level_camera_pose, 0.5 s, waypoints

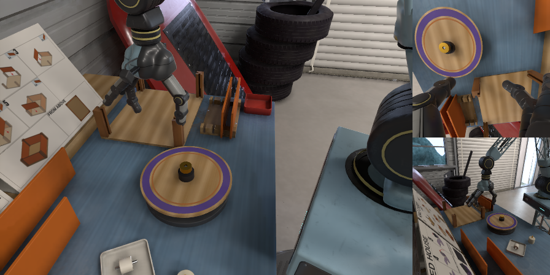R -125 380 566, -1 100 0, -92 -1 39, 103, tips 0 -68 176, 30 125 157, 0 58 178, -30 125 157. Camera 1383, 0 64 77, 100 0 0
R469595392499600500408499539103t500500500i500500500m500500500r500500500

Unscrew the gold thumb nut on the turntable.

R474595384500600500468500595066t500517500m500478500
